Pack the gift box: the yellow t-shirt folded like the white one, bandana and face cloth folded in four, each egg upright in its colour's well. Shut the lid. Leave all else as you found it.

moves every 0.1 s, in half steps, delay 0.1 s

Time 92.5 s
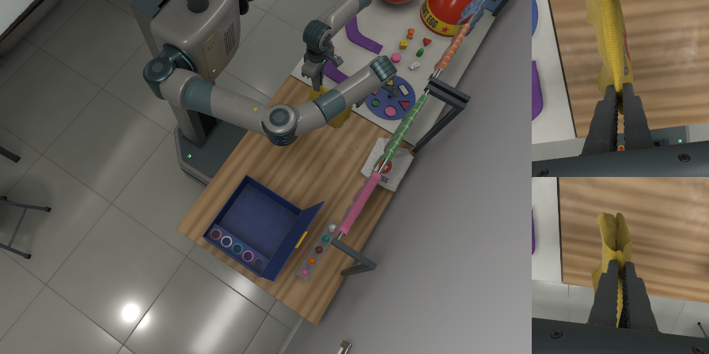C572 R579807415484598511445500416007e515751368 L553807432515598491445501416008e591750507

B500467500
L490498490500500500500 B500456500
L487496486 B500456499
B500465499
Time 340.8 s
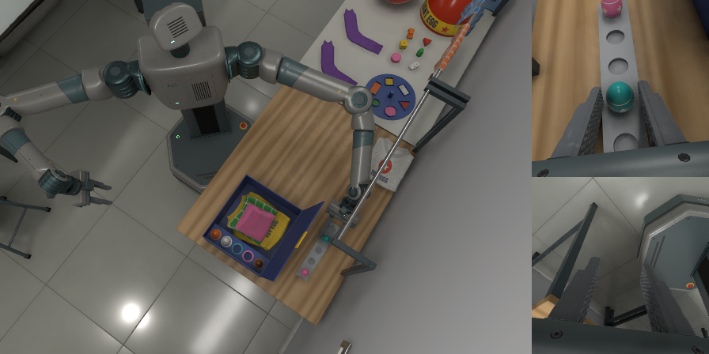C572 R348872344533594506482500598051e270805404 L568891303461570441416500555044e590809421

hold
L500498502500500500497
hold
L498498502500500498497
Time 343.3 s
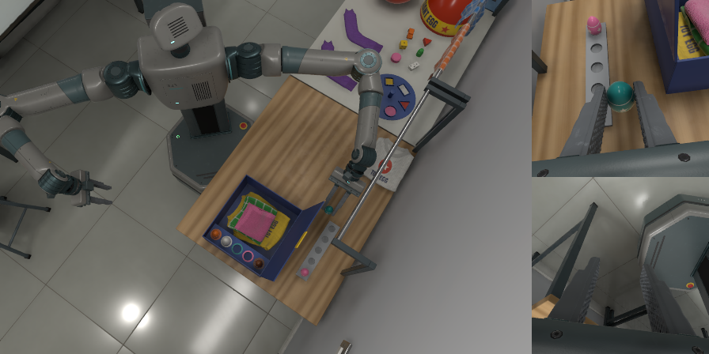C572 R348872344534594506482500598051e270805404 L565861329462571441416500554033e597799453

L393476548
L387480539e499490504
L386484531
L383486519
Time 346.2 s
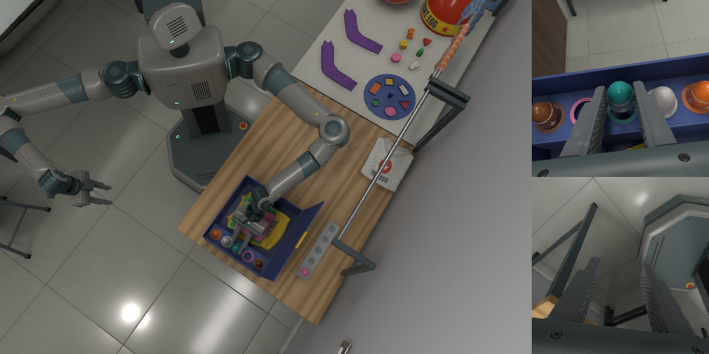C572 R348872344534594506482500598051e270804404 L477871291461571441416500555033e565795383

L503500504
hold
hold
L502498502
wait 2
L503506504
L503516504
L503522504
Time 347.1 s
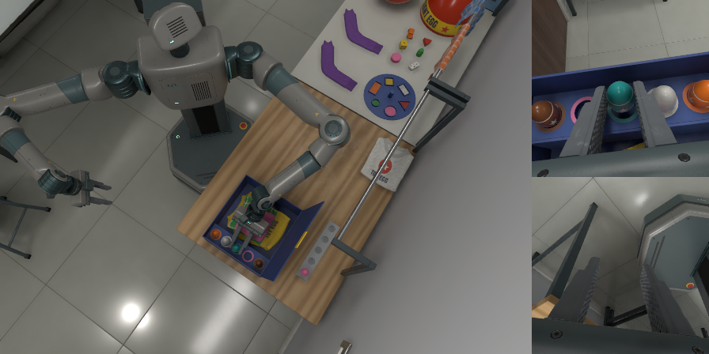C572 R348872344534594506482500598051e270804404 L477871291461571441416500555033e565795384

L500520502
L500514502
L500512502
L501508504
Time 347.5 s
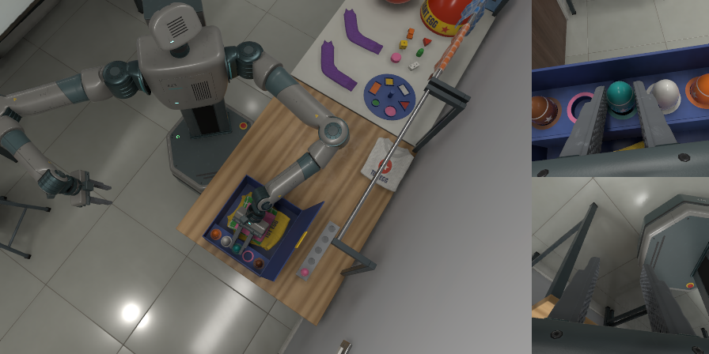C572 R348872344534594506482500598051e270804404 L477875291461571441416500555033e565798383

hold
L500500502
hold
hold
hold
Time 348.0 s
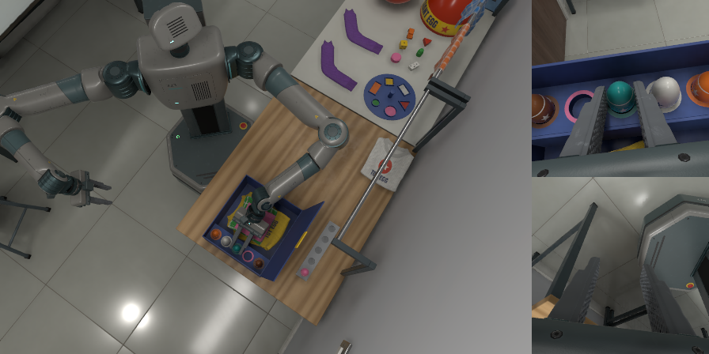C572 R348872344534594506482500598051e270804404 L477877291461571441416500555033e565799383

L503498504500500500505
hold
hold
L500498502
hold
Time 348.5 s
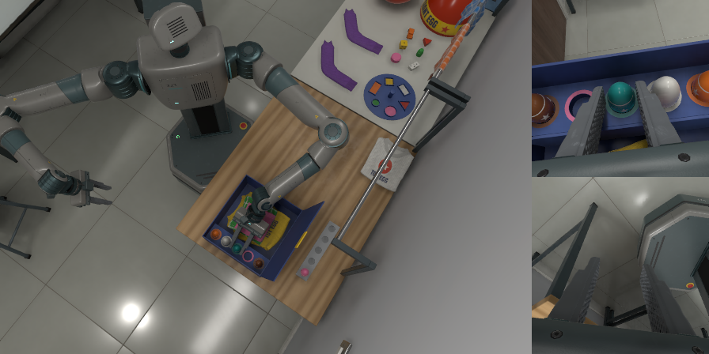C572 R348872344534594506482500598051e270804404 L477877291461571441416500555038e565799383

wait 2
L502490502
L503482504
L503468504
L503460508e501470504
L506448511e506458511
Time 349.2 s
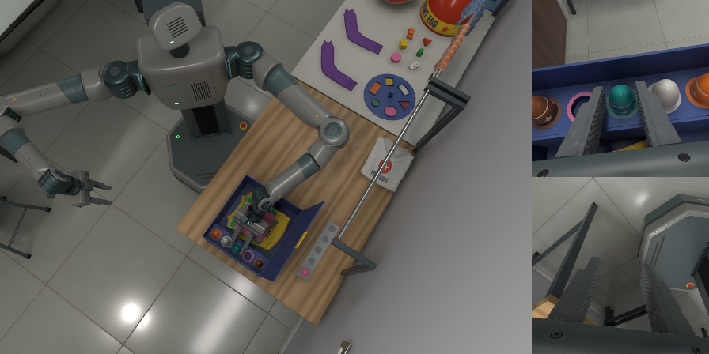C572 R348872344534594506482500598051e270804404 L477874291461571441416500555038e565798384

L509444515e506454513
L508458513
L504478509
hold
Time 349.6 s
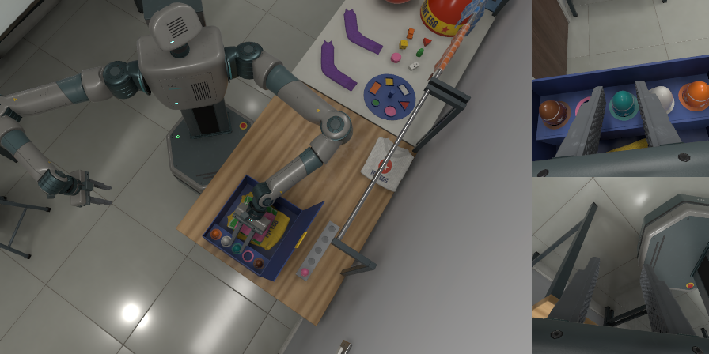C572 R348872344534594506482500598051e270805404 L478866293461571441416500555038e566791386

L502498502
hold
L503496506
L513490518
L526482534500500500503
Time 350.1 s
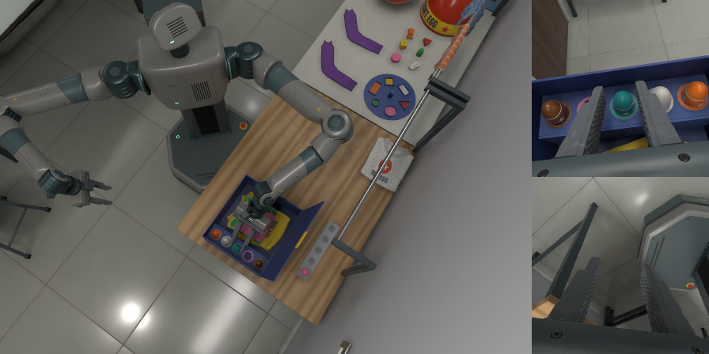C572 R348872344534594506482500598051e270805404 L479865293461571441416500555038e566790386

L549472556
L564466574
L578464584
L583468587e567484604
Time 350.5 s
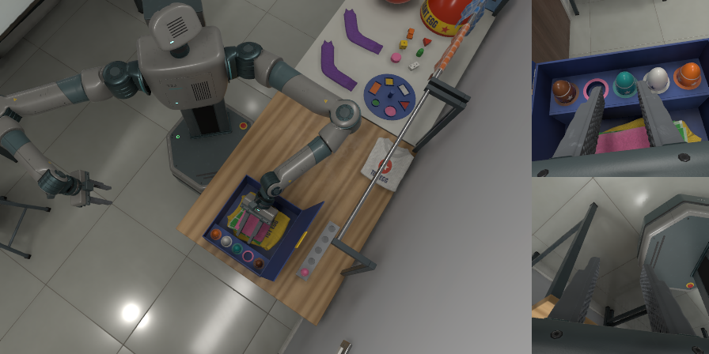C572 R348872344534594506482500598051e270805404 L487861303462571441416500555041e573788394

L586474584e562486607
L590482583500500500503e559494613
L594486581e556502618
L597490578e550508621
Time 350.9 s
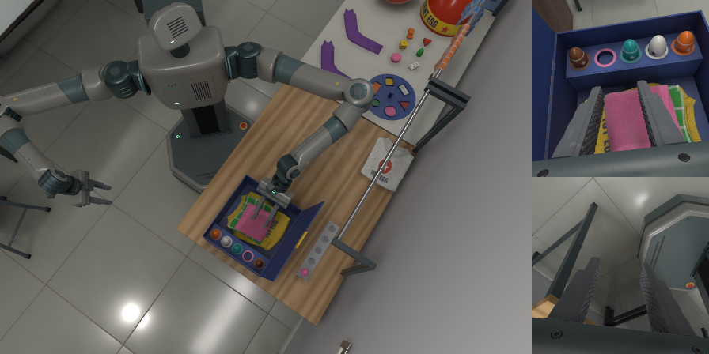C572 R348872344534594506482500598051e270805404 L502856317462571440416500554044e585786413

L599492574
L600494569
L605494563
L608494556
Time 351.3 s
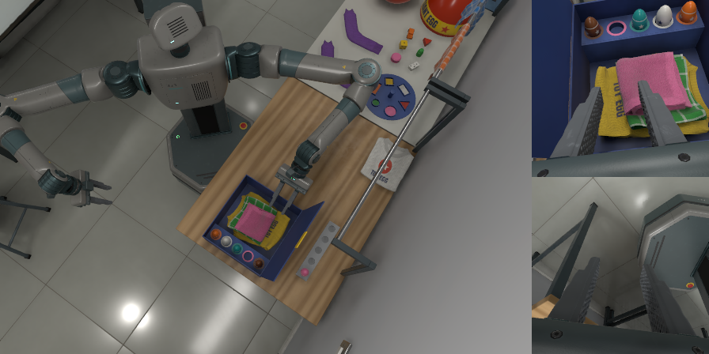C572 R348872344534594506482500598051e270805404 L519855329461570440416500555044e593789435

L614496545500500500503
L617500532
L618508513
L619516497500500500504e501514530
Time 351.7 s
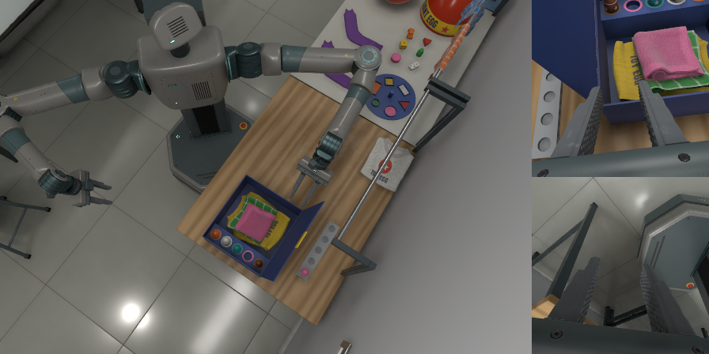C572 R348872344534594506482500598051e270805404 L539855336461570440416500555044e597796453

L617524483
L613530472
L604540459
L594548445500500498500
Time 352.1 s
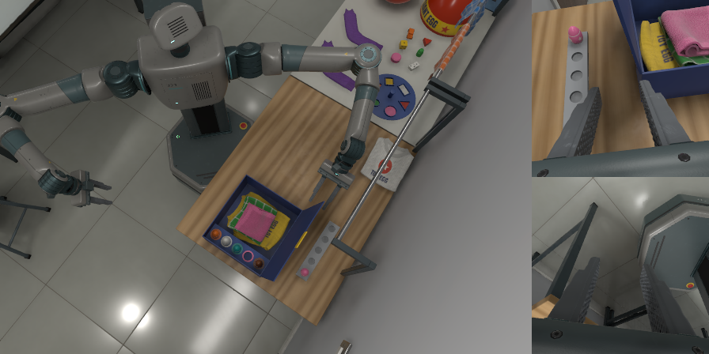C572 R348872344534594506482500598051e270805404 L558859333460570441416499555048e597799457

L577556431
L561562420
L533562413e483506395
L504558408
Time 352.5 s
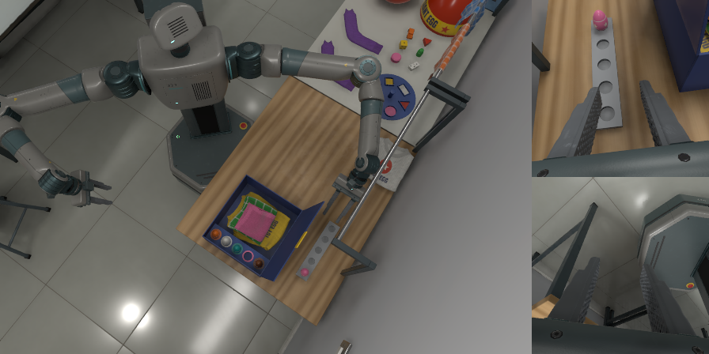C572 R348872344533594506482500598051e270805404 L571868323460570441417499555048e596799445

L473544403
L451532399
L437520398
L433516398
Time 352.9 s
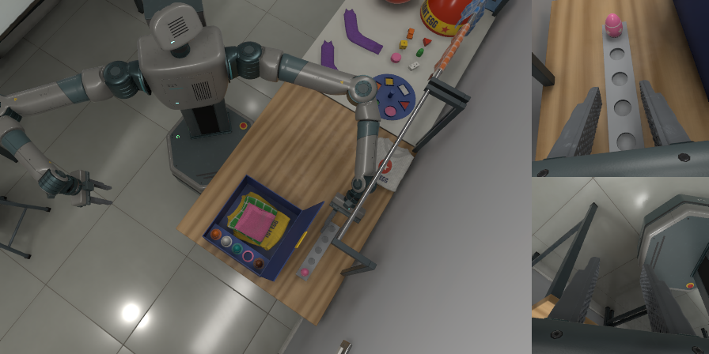C572 R348872344533594506482500598051e270805404 L567877304460570441417499555048e592801427

L433512398e450504393
L436514402
L439518407
L445524418
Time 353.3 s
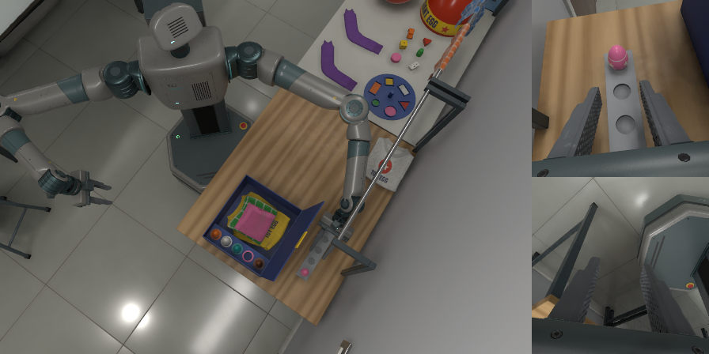C572 R348872344533594506482500598051e270805404 L556880286461570441417500555048e584803409

L453532431
L464536446
L472536458
L478536467
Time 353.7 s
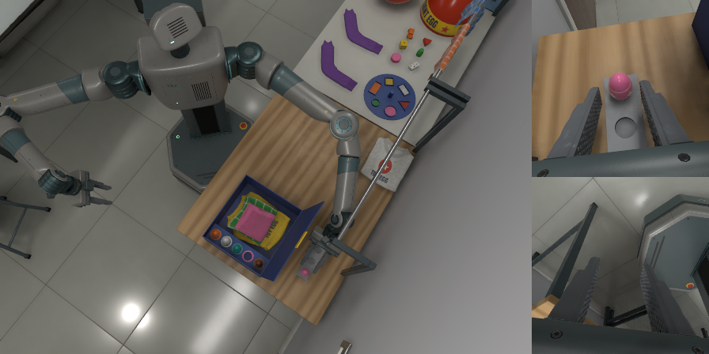C572 R348872344533594506482500598051e270805404 L548886274461570441417500555048e576808396

L484528477
L489522484
hold
L498504498
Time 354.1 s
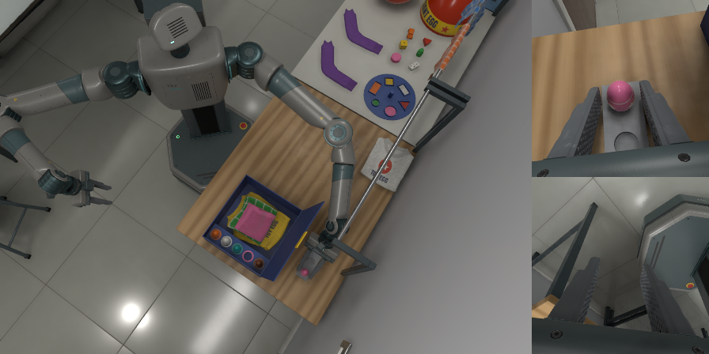C572 R348872344534594506482500598051e270805405 L545891270461570441417500555048e571813390

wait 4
L500496502
hold
L498496502
hold
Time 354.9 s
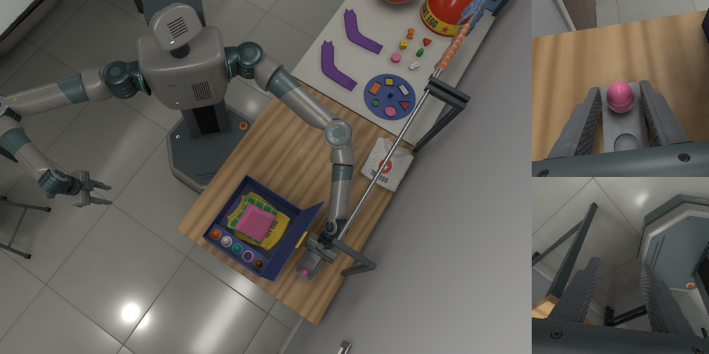C572 R348872344534594506482500598051e270805405 L545891270461570441416500555048e571813390

hold
hold
L500498502500500500497
hold
L500498502500500500497
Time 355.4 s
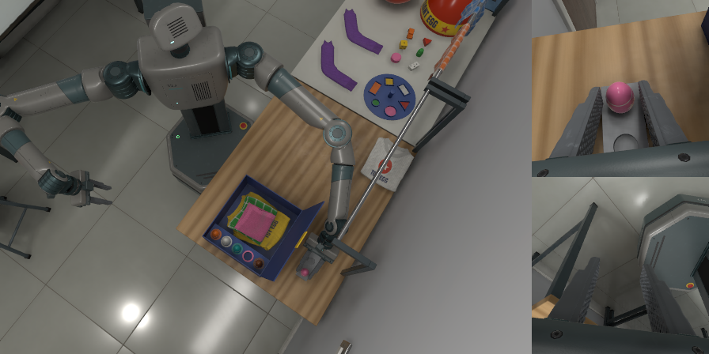C572 R348872344534594506482500598051e270805405 L545891270461570441416500555045e571813390

hold
L500498502500500500497
hold
L500498502500500500497
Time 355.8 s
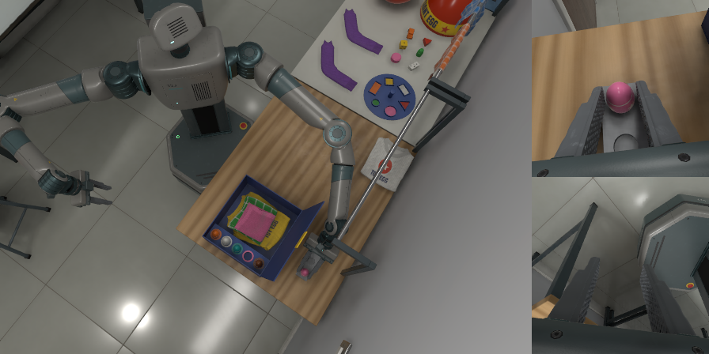C572 R348872344534594506482500598051e270805405 L545891270461570441416500555039e571813390

hold
L500496502500500500497
hold
L500496502500500500497
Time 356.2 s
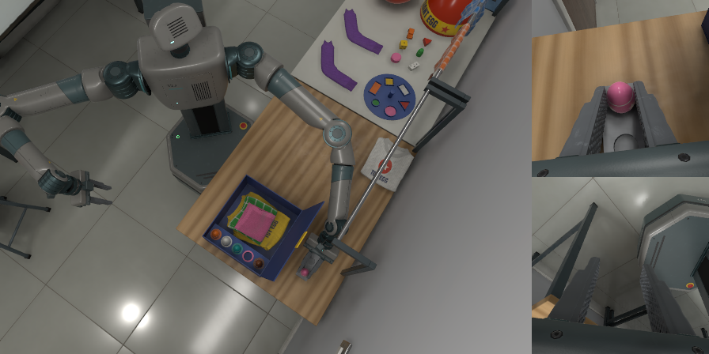C572 R348872344534594506482500598051e270805405 L545891270461571441416500555034e571813390

L500498502
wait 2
L500488502
L500476502
L501458504
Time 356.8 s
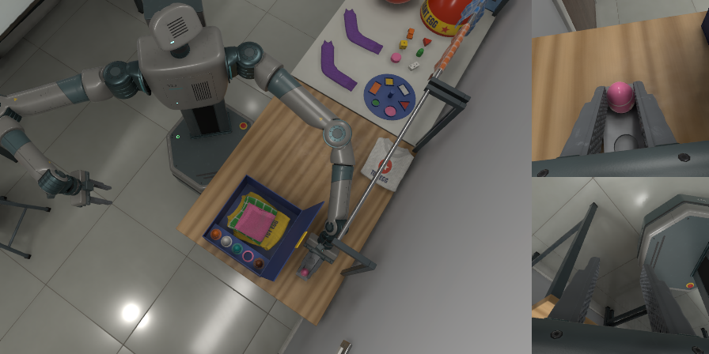C572 R348872344534594506482500598051e270805405 L545891269461571441416500555033e570813390

L501446508
L507434517
Re501498496 L517428529e523450526
L534436553
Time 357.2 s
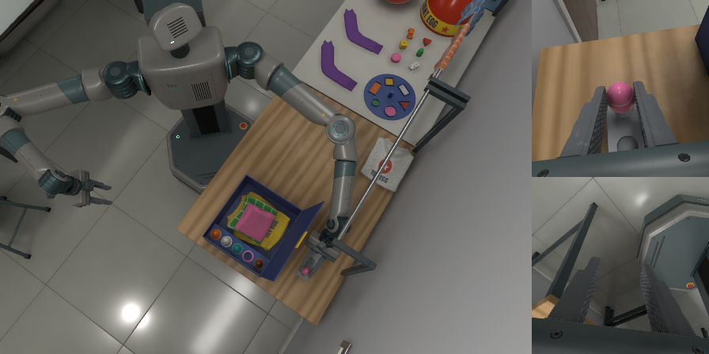C572 R348872344534594506482500598051e270805405 L545881271461571441416500555033e572808392

L548450577
L560470595
L563482602
L565488604e551494592
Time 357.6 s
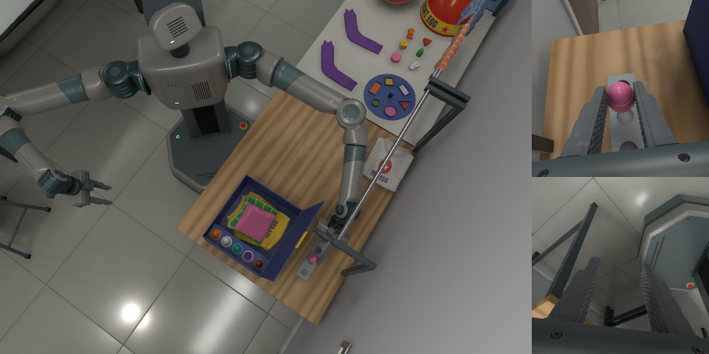C572 R348872344534594506482500598051e270804405 L554873283461571441416500555033e581800403

L563492604e545494593
L563490604
L561490605
L557482604
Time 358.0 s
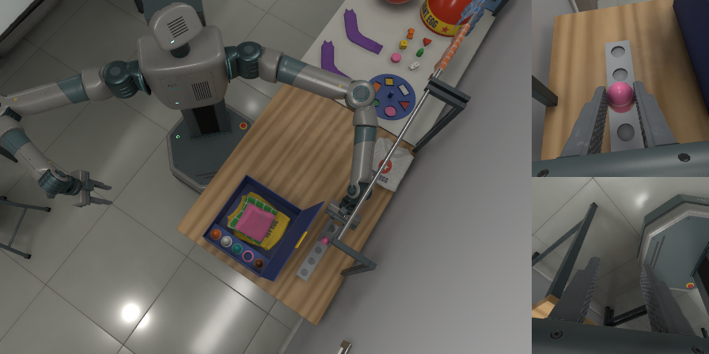C572 R348872344534594506482500598051e270805404 L564872299461571441416500555033e589799420

L547474603
L518460600e522490600
L485446596
L451442592
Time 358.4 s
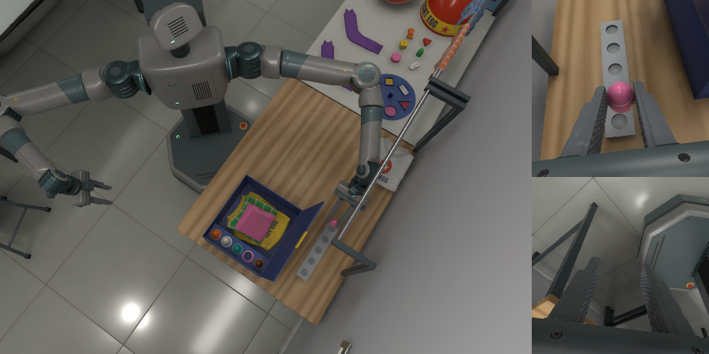C572 R349872344533594506482500598051e270805404 L572867318461570440416500555033e595799439

L432446585
L415456572
L401466560
L391474550
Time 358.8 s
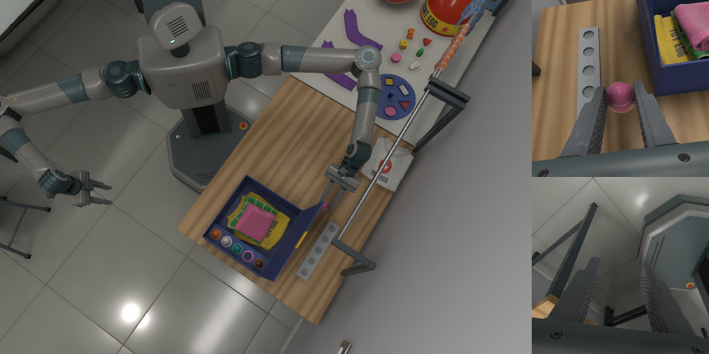C572 R348872344534594506482500598051e270805404 L563860331462571440416500554033e597799455

L386480543
L384482531e499486492
L383486517
L388490486
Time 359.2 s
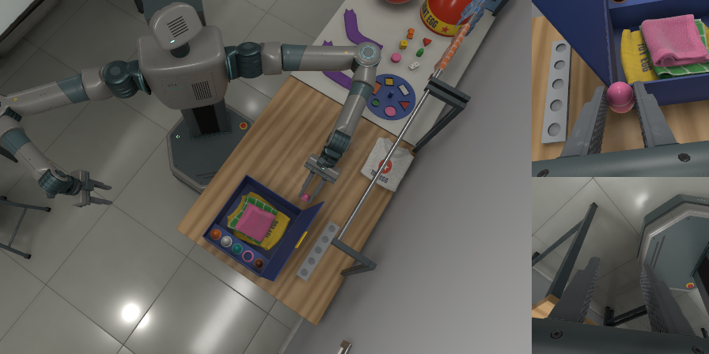C572 R348872344533594506482500598051e270805404 L544856338462571441416500554033e597799459

L395496456
L404502432
L412502418e472456369
L417502413e464462366
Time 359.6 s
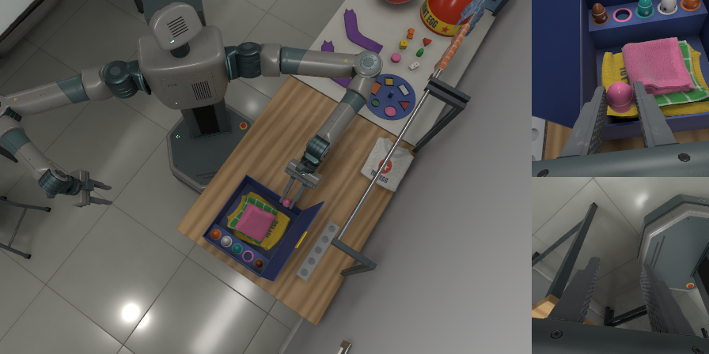C572 R348872344533594506482500598051e270805404 L524855331462571441416500555033e595793444

L421502411e459466371
L425504410e453474376
L427504408
L429508407
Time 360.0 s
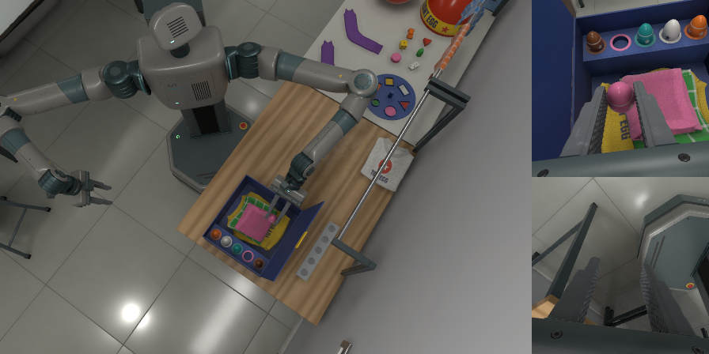C572 R348872344533594506482500598051e270805404 L510856315461571441416500555033e589786422

L430512405
L432518406
L435524408e430508395
L442528417
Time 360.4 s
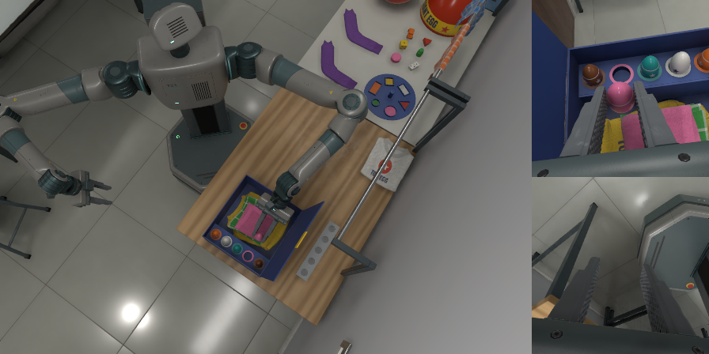C572 R348872344533594506482500598051e270805404 L498859299461571441416500555033e579785403

L450534428498500500500
L466540445
L477544461
L486538478
